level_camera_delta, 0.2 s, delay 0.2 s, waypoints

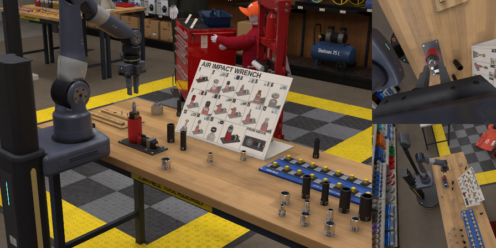R -217 612 2179, 1 100 0, 68 0 73, 24. Base. Camera 833, 0 33 95, 100 0 0

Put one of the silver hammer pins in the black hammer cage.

R483522579500501500493 B500500500
